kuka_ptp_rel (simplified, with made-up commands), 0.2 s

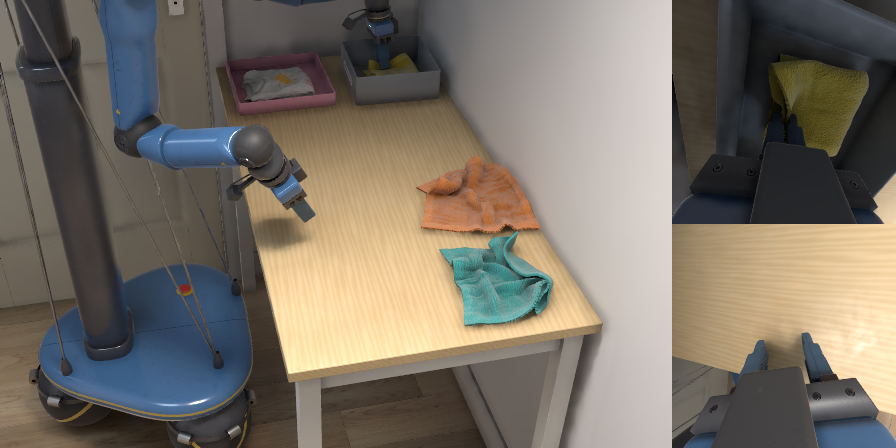R joints 47 -14 125 33 -106 -51, 348 -334 80, 41 32 -86, 30 -93 -21, 50. L joints 13 44 44 6 -83 -11, 680 329 39, 10 -9 -99, 4 -99 9, 8. Torso joints 667. Base. Camera 147 -1751 1093, 15 79 -60, 98 -19 0

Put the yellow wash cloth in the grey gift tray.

L: PTP_REL {A1 -0.20, A2 -1.21, A3 2.41, A4 -0.04, A5 -1.18, A6 0.33}
L: GRIP(8.2)
